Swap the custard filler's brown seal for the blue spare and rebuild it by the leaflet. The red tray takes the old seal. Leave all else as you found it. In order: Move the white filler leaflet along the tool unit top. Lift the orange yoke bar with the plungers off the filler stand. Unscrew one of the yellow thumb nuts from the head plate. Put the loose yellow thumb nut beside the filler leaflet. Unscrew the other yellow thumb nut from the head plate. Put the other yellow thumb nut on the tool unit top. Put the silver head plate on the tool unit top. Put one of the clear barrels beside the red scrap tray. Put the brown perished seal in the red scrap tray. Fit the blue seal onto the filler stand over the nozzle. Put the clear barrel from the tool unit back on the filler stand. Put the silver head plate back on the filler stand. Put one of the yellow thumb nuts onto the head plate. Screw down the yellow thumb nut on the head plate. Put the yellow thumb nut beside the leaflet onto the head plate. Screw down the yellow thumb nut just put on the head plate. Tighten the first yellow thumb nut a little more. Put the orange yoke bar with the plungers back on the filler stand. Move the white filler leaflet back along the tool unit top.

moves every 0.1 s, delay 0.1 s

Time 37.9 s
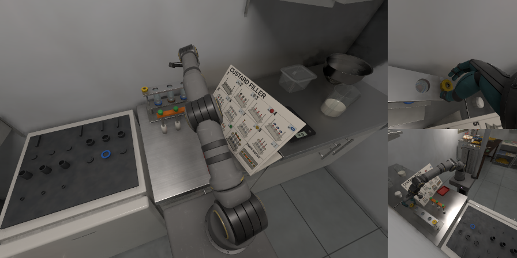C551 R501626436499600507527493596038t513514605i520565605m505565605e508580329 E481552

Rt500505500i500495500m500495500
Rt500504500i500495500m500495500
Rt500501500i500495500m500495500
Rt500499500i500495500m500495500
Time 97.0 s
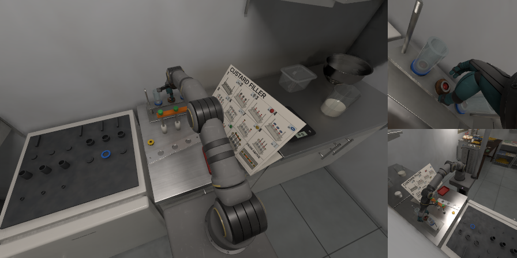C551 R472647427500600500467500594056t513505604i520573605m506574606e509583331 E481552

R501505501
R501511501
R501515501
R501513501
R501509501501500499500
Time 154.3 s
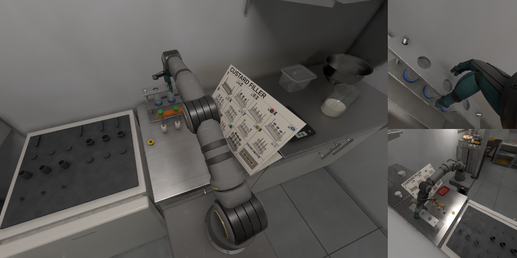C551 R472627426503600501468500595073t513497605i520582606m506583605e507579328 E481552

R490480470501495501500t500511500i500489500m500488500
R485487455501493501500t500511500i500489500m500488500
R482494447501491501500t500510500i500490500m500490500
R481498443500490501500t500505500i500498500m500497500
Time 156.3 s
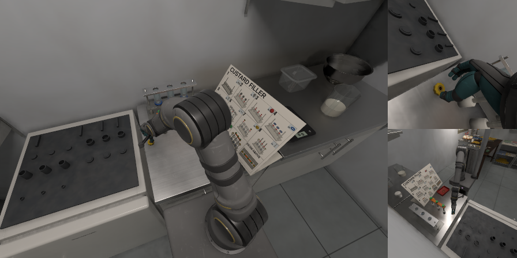C551 R450661367496600504437495578041t513513605i520566605m506566605e504558305 E481552

hold
hold
hold
R500505500
R500510500
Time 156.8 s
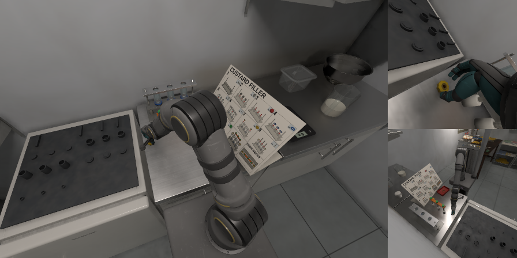C551 R450663367496600504437494578041t513513605i520566605m506566605e503559306 E481552

R500514501
R500513501
R500508501
hold
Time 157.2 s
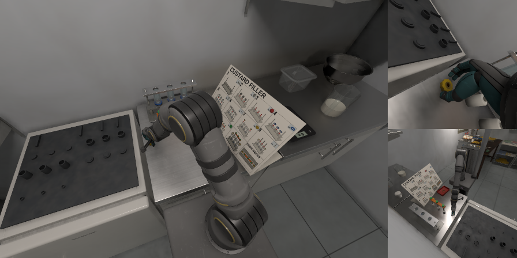C551 R449668367496600504437494578041t513513605i520566605m506566605e501562309 E481552

hold
R501500500t500503500i500497500m500497500
Rt500506500i500495500m500495500
hold
Rt500505500i500495500m500495500
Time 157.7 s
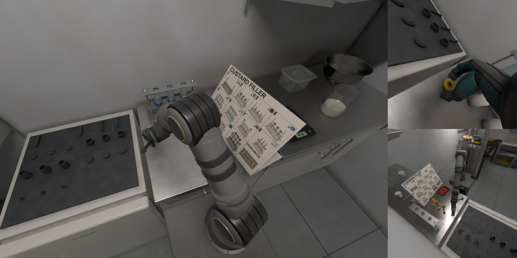C551 R449668367496600504437494578034t513516605i520562605m506563605e501562309 E481552

Rt500505500i500496500m500495500
Rt500505500i500496500m500495500
Rt500500499i500496500m500499500
Rt500502499i499500500
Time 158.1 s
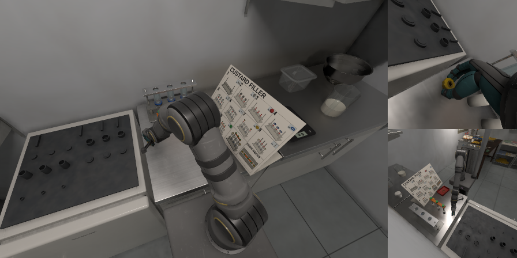C551 R449668367496600504437494578027t513520605i520558605m506559606e501562309 E481552

Rt500507499i500499500m500497499
Rt501511498i500498499m500496498
Ri500497499
Ri499496499m500495499
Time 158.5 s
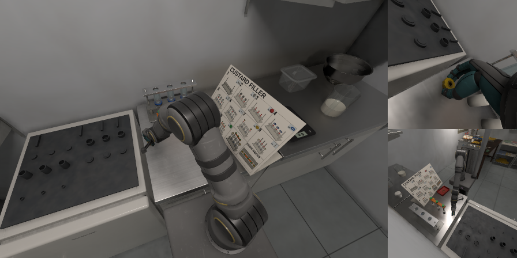C551 R449668367496600504437494578025t513521604i520558605m506559605e501562309 E481552

Rt500508498
R500496501
R500492501
R501490500
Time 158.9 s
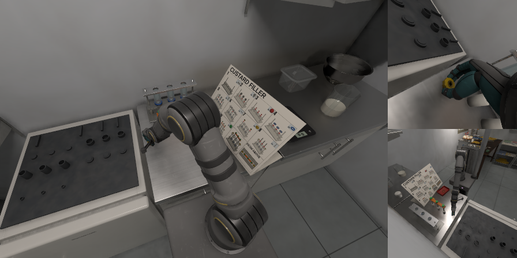C551 R449668367496600504437494578025t513521604i520558605m506559606e502561308 E481552

R501491500
R501494500
hold
hold
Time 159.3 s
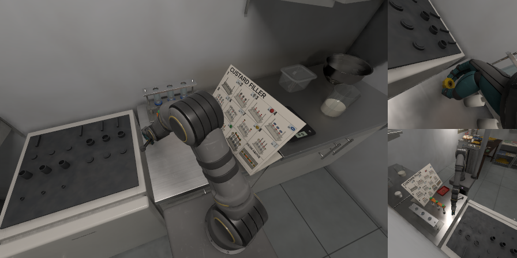C551 R449665367496600504437494578025t513521604i520558605m506559606e503560307 E481552

hold
R500488501
R500477503
R499465514501501500500
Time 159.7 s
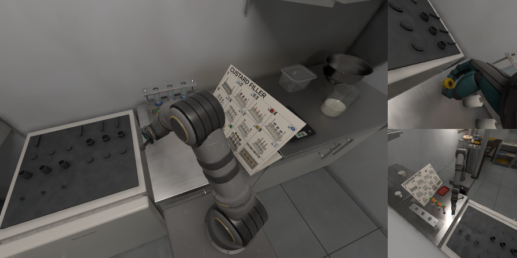C551 R449661367496600504437494578025t513521604i520558605m506559606e504559305 E481552

R498459526501502500500
R496456537500503500500
R495456543500504501500
R495457546500505501500
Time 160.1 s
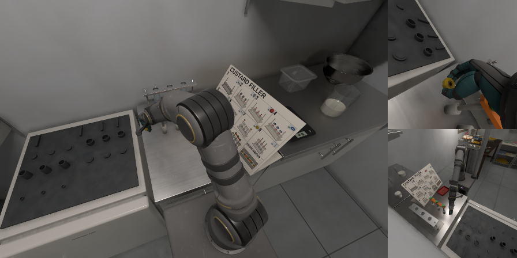C551 R448646379496600505440494580025t513521604i520558605m506559606e507557305 E481552

R495457546500505501500
R494458546500504501500
R494457546501504501500
R495457546501504501500
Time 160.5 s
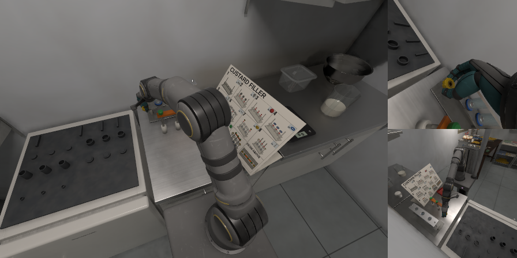C551 R446631396496600505445494583025t513521604i520558605m506559606e506561311 E481552

R495459546501505500500
R495469546501505500500
R494482543501504501500
R495500530
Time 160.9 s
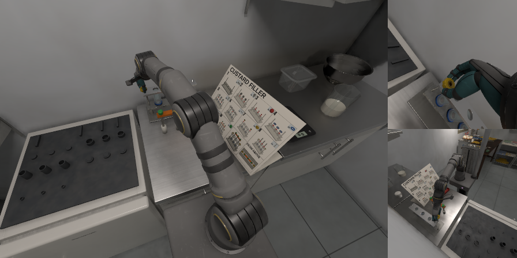C551 R444619412496600505449494586025t513521604i520558605m506559606e501573321 E481552

R497512516501501501500
R499512506
hold
hold
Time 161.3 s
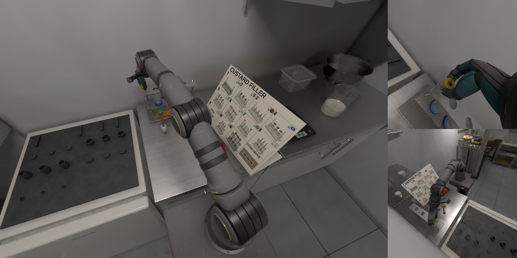C551 R443623416496600506450493586025t513521604i520558605m506559606e500579324 E481552

Rm499494498
hold
hold
R500499501
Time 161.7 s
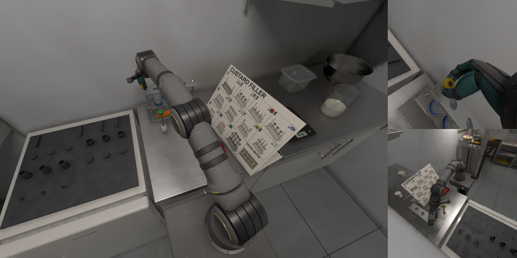C551 R443623416496600506450492586025t513521604i519558605m505559605e500579324 E481552

R500500501501500501500
R500500501
R501500501
R501502501
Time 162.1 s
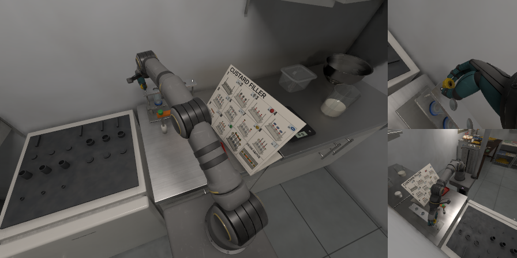C551 R443623416495600507450491586025t513521604i519558605m505559605e500579324 E481552

R501506500
R501508500
R501508499
R501508500t499507498i500497499
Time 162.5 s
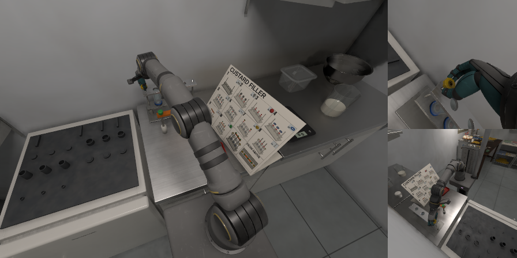C551 R443625417495600507450491586025t513521604i519558605m505559605e500579324 E481552

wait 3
Rt500504499i500499500m500498499
Rt500500501i499500500m500499500
Rt500499500i500501500m500501500
Rt500499500i500502500m500502500
Rt500498500i500503500m500503500
Rt500497500i500503500m500503500
Rt500494500i500505500m500505500
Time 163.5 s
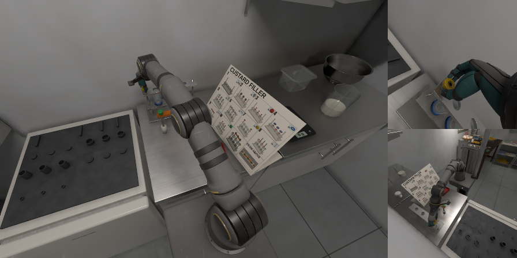C551 R443626417495600507450491586029t513518604i520560605m505561605e500579324 E481552

Rt500495500i500505500
Rm500503500
hold
R505500503501500500500
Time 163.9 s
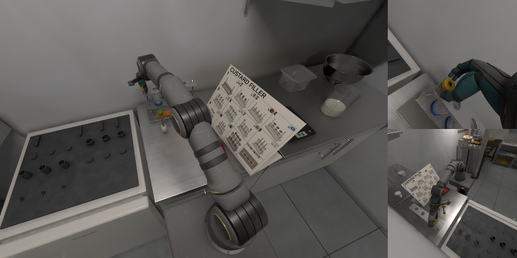C551 R443626417495600507450491586040t513513604i519565605m505565605e500579324 E481552

R514500508502500501500
R521499512504500502500
R523498513504500502500
R520498511504500501500
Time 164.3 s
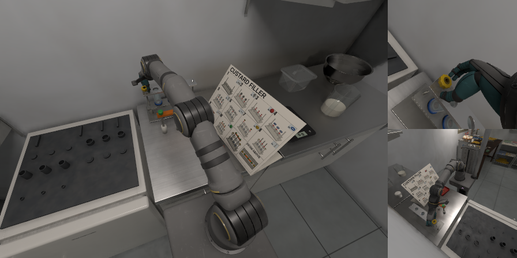C551 R447626419494599509450489586040t513513604i519565605m505566605e502577324 E481552

R513499507502500501500
Rt500506500i501496500m501495500
R501499500
R498499499t500506500i500496500m500495500
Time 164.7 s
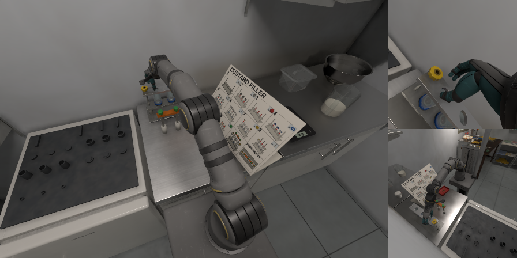C551 R452626422493599513451485586036t513515604i520564605m505563605e505576325 E481552

R497500499t500505500i500496500m500495500
R498500499t500504500i500496500m500495500
R499500499t500504500i500496500m500495500
R499499498t500504500i500496500m500495500
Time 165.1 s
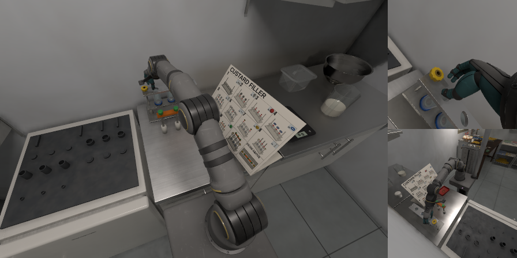C551 R451626421493599513451485586025t513521605i520559605m506557605e505576325 E481552

R498499498t500504500i500496500m500495500
Rt500504500i500496500m500495500
Rt500504500i500496500m500495500
Rt500504500i500496500m500494500
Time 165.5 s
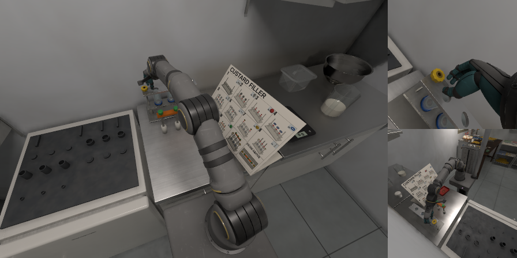C551 R450626421493599513451485586016t513525605i520555605m505552605e504575324 E481552

Rt500505500i500496500m500494500
Rt500505500i500496500m500494500
Rt500505500i500496501m500495500
Rt500505500i500496500
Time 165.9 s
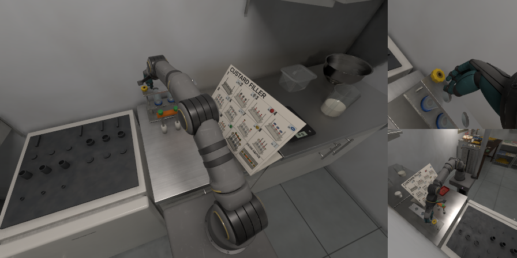C551 R450626421493599513451485586004t513530605i520550605m506545606e504575324 E481552

R500500497t500505500i500495500
R500499491t500503500i500495500
R498499484t500505498i499497499m500497498
R494499480t500510496i498494498m499495497
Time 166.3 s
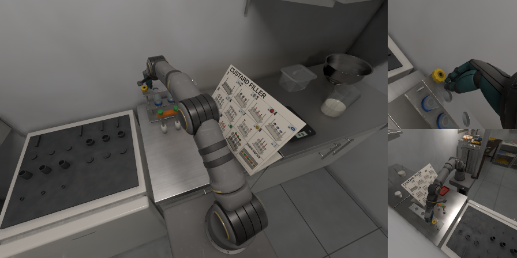C551 R450626419493599513451485586000t513535605i521545606m506543606e505573322 E481552

R486499478t501514494i498491496m499493496
R479499479
R473499484
R473502494i500498499
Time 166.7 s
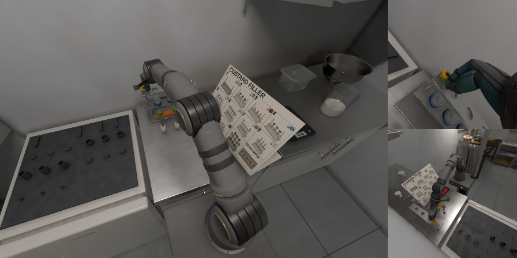C551 R446625413492599513451485586000t512536604i519539604m505541604e503569319 E481552

R474503504
R479503514
R489503521i498495498m500501501
R502503525
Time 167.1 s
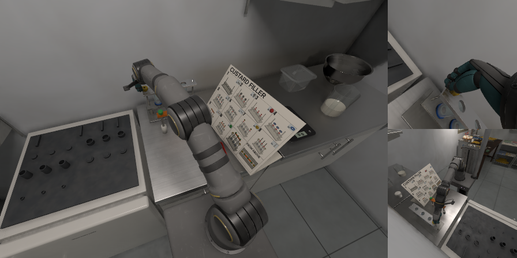C551 R437625414493599513451485586000t514538603i521542605m505535601e498577322 E481552

R512502523
R520502520m500497500
R524501513m500494498
R526501506t500508497
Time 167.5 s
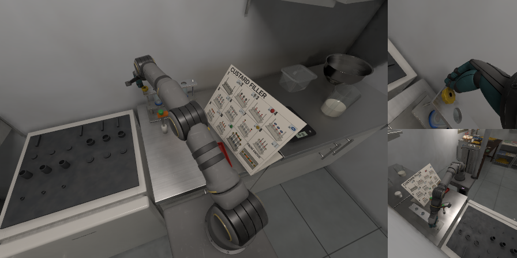C551 R441626421492599513451485586000t515542602i521545606m505538604e500583326 E481552

R526501498m499498498
R522502487t499506497
R513501480t499505498m499499499
R501499476m499497499
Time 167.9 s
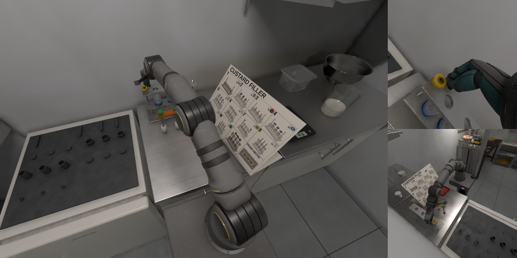C551 R448626420492599513451485586000t515543602i521545606m505537603e504574322 E481552

R489499476t499505498m500498499
R479500477t500506497
R471499483
R471502494m500497499
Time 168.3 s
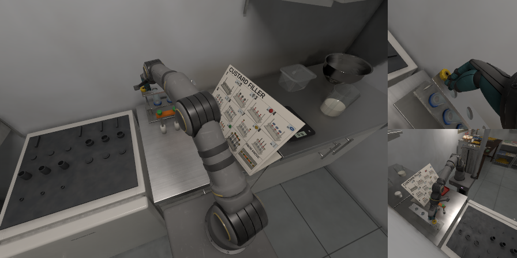C551 R445626412492599513451485586000t514541602i520541604m505536603e502569319 E481552

R476502505
R481502514m500502501
R490501521
R501501524
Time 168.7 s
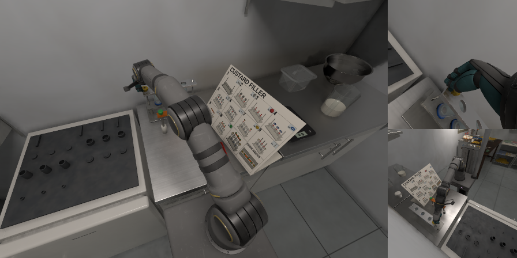C551 R437626414493599512451486586000t513542602i520543605m504533601e498577322 E481552

R512501523
R521501521
R528501515m500498501
R529501507m500496500
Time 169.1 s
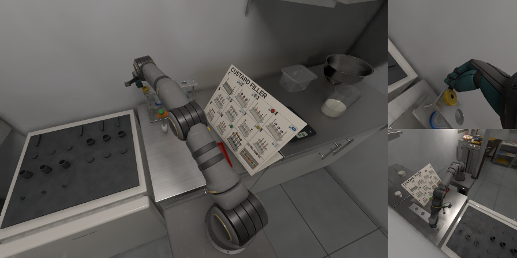C551 R441626421493599512451486586000t514544601i521544605m505536602e500583326 E481552

R524499497
R519499488t500505498m500502500
R512499481t500503499i498494498m500501501
R502499476t500505498i497492497m500500501
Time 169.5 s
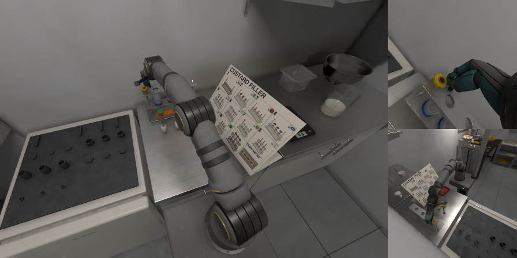C551 R448626420493599513451485586000t514544601i521546606m504534601e504574322 E481552

R490499476i498491497m500502501
R479500477
R470499482
R470501493m500502502
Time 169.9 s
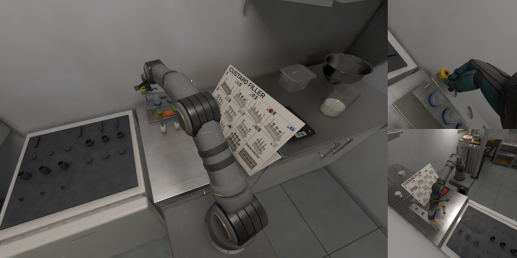C551 R446626413493599513451485586000t512542602i520540604m504532600e501570319 E481552

R474501505t502507497i498496498m500501502
R480501515
R489502521m500504502
R501502524
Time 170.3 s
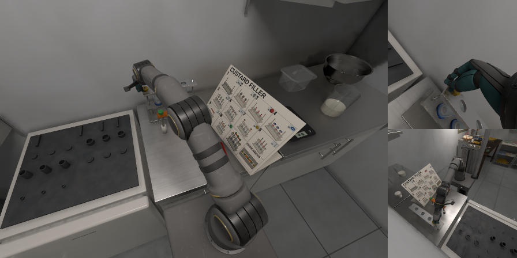C551 R437626414493599512451486586000t512543602i520542605m504530600e497578322 E481552

R512502524
R522502522
R529502517m500499501
R530501507
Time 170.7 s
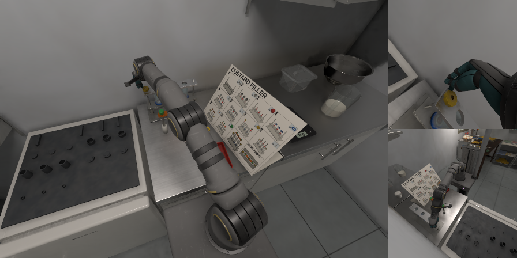C551 R441627421493599513451486586000t513545601i520543605m504535601e500583326 E481552

R524498499
R520499496m500503501
R516499497m500500501
Rm500503501
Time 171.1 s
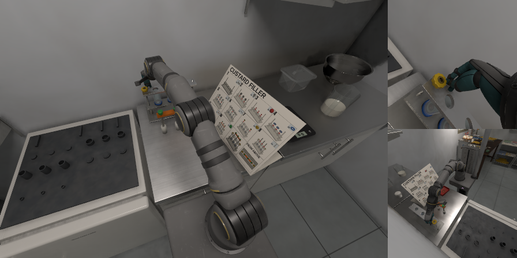C551 R448627422492599513451485586000t513544601i520543605m504533601e503578325 E481552

R504499499
hold
hold
hold
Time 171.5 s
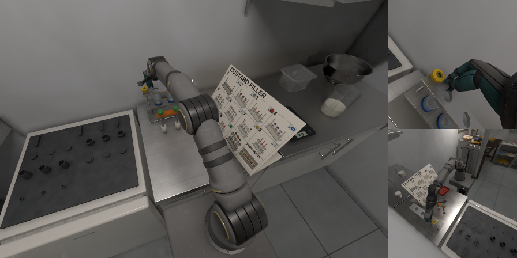C551 R450627421493599513451485586000t513545601i520543605m504533601e504576324 E481552

R500501496
R500501490
R497500484
R494499481
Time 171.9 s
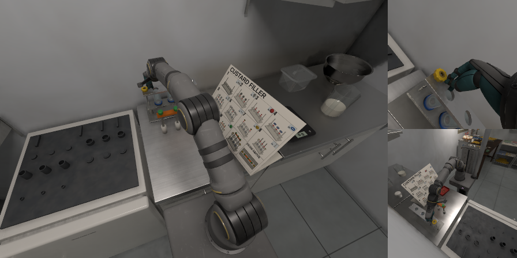C551 R450627419493599513451485586000t513545601i520543605m504533601e504574323 E481552

R487500480
R479499482
R475500487
R476501493m500501502
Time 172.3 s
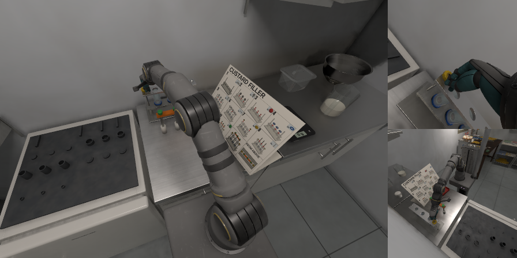C551 R445627412493599513451485586000t512542602i519540604m504532600e502570319 E481552

R477501501m500501502
R480501508
R485501516m500503502
R492502521m500505502
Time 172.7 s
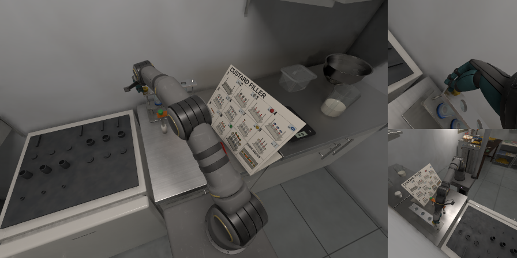C551 R438626413493599513451485586000t512544602i519541605m504531600e499573320 E481552

R503502523
R511501522t502505498
R513500518
R510499513m500499501
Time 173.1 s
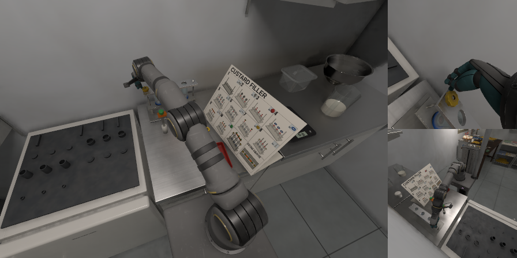C551 R438627420492599512451485586000t513546601i520542605m504535601e498584326 E481552

R504494506
R500489501
R500490500
Rm500503501
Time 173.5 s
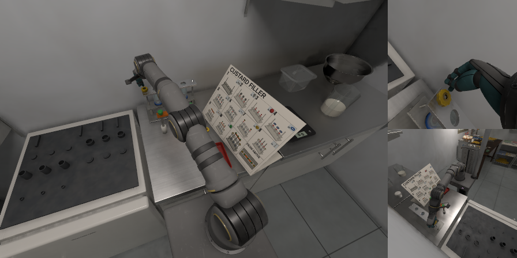C551 R438624421493599513451485586000t512545601i520542605m504533601e497587327 E481552

hold
hold
R503490498
R507481494500501500500
R521479488499503500500t501495501i500502500m501509504
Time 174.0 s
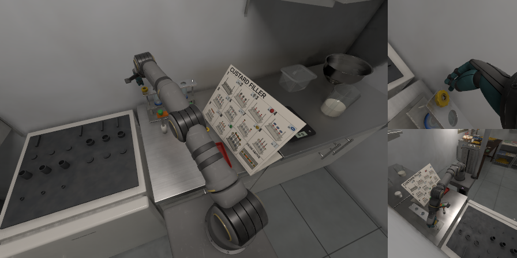C551 R439622421493599513451485586000t512545601i520542605m504533600e498585326 E481552

R535485481499506499500t500479503i501514501m501522505
R549492478498508499500t500469504i501522501m501530505
R555496476497510499500t499469504m501528505
R558499476497510498500t499480501i499513499m500518501
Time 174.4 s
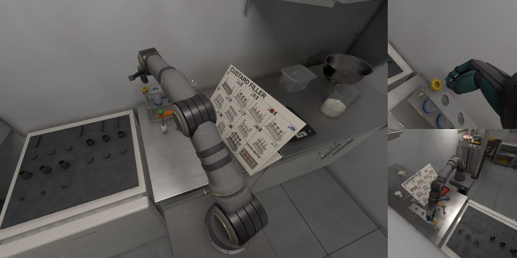C551 R451617415494599512457486589018t513526604i521558606m505555605e505565316 E481552

R559500477497511498500
R559501477497511498500
R558501477496511499500i500501500m500501500
R558500477496510499500
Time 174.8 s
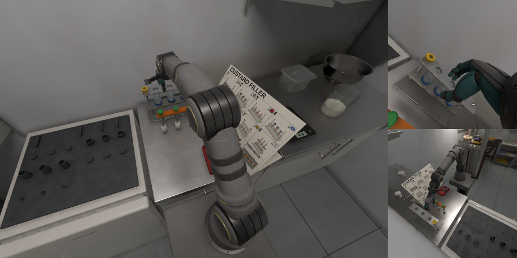C551 R470617407496599510468489594040t513513604i520566605m505566605e512557307 E481552

R558500477496510499500
R559500477496510498500
R558500477496511498500
R558503478497511499500
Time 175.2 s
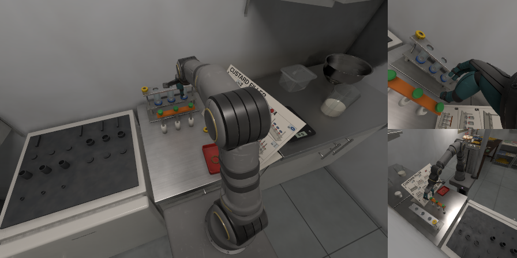C551 R491617398498600507480493598041t513512604i520566605m505566605e519550297 E481552

R556508478497510499500
R550520481497509499500
R542533484497508499500
R528546490
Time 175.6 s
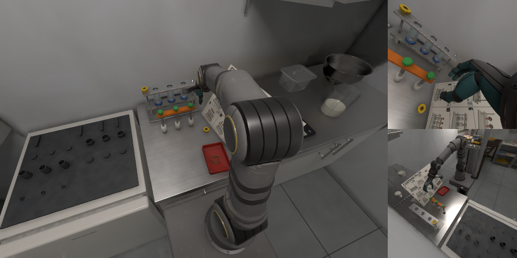C551 R513622389500600503494497600041t513512604i520566605m505566605e525547289 E481552

R516554494499503500500
R507557498
R503558499
R501557500
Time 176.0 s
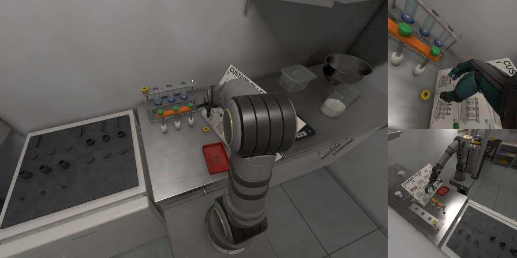C551 R518641386500600502498498600041t513512604i520566605m505566605e524549297 E481552

R500554500
R500544500
R500533500500500500500
R500519500
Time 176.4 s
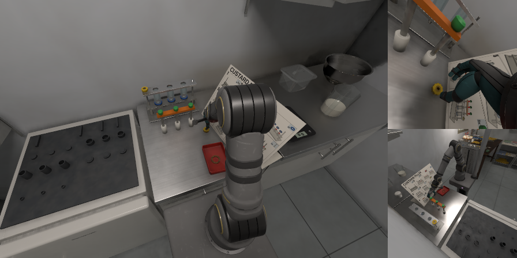C551 R518659386500600502498498600041t513512604i520566605m505566605e524555308 E481552

hold
hold
hold
R500506500
